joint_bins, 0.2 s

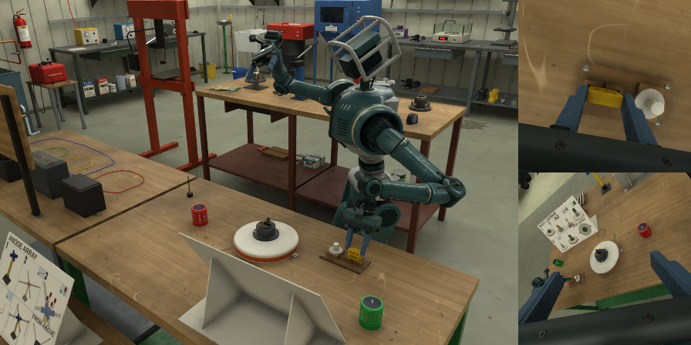R joints 95 44 -39 103 -75 84 35, 433 -114 1414, 39 75 -54, 65 -64 -41, 110. L joints -52 35 55 135 -131 90 38, 205 506 960, 23 22 -95, 70 -72 0, 43. Torso joints 479. Base. Camera 625 1626 1765, -9 -91 -41, -99 11 -3

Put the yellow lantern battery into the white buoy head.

128 128 128 128 128 128 128 255 128 128 128 128 128 128 128 60 128 128 128 128
